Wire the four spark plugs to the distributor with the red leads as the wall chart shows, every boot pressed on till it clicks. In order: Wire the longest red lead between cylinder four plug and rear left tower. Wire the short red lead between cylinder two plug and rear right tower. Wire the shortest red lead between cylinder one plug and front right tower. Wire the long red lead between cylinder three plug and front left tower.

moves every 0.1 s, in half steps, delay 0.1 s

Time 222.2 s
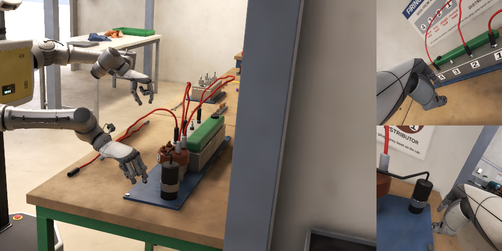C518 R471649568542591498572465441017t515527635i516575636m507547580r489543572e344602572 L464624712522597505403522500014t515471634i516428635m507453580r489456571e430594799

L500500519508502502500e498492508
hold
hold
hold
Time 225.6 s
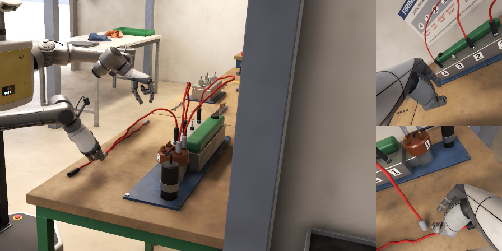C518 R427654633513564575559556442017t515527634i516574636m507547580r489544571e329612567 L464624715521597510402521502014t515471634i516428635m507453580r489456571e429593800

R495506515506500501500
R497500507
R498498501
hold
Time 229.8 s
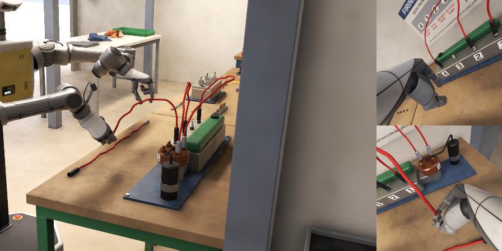C518 R442634629530564571565541436003t516536633i518562635m507548568r489546560e334604567 L464624715521597510402521502014t515471634i516428635m507453580r489456571e429593800

R534434434489502474500t504537482
R536436433490502473500t504537482
R539438434490504473500t504537482
R539440434490506476500t504537482
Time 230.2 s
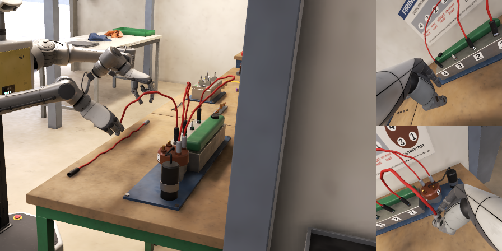C518 R451620613543562565570522432003t516536633i518562635m507548568r489546560e332600566 L464624715521597510402521502014t515471634i516428635m507453580r489456571e429593800

R543444436490506476500t504537482
R553458441490510476500t504537482
R565476450491514477500t504537482
R573502469492520484500t504537482
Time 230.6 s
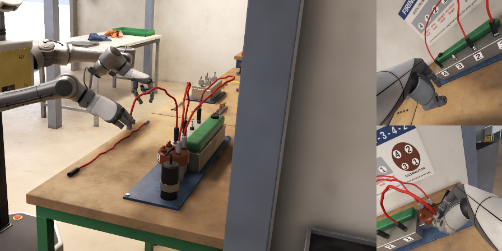C518 R464611600557559557568505427003t516536633i518562635m507548568r489546560e335599567 L464624715521597510402521502014t515471634i516428635m507453580r489456571e429593800

R576524490495522489500t504537482
R570536511496520493500t504537482
R561540523498516497500t504537482
R553534528t504537482
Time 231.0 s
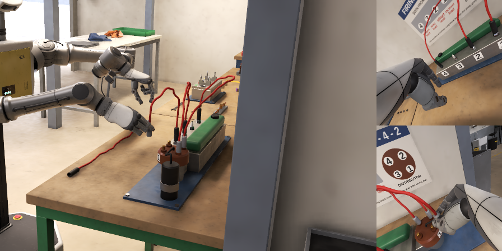C518 R479618599567557548558500419003t516536633i518562635m507548568r489546560e347602574 L464624715521597510402521502014t515471634i516428635m507453580r489456571e429593800

R545528531500506500500t504537482
R533520527t504537482
R521512522t504537482
R509506511t504537482
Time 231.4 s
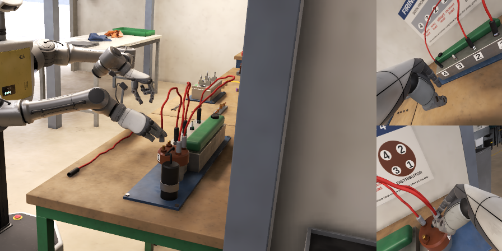C518 R488622604568557546556500417003t516536633i518562635m507548568r489546560e355605579 L464624715521597510402521502014t515471634i516428635m507453580r489456571e429593800

Rt504537482
Rt504537482
Rt504537482
R498500504t504537482
R500504504502500499500t504537482
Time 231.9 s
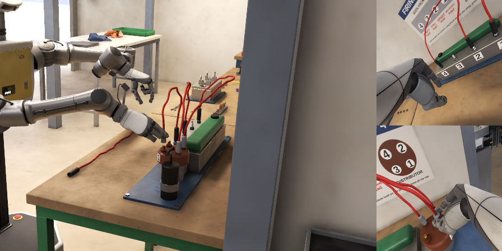C518 R488623604568557546556500417003t516536633i518562635m507548568r489546560e355605580 L464624715521597510402521502014t515471634i516428635m507453580r489456571e429593800

R502510503504500500500t504537482
R501516502t504537482
R500518500t504537482
R498516501t504537482
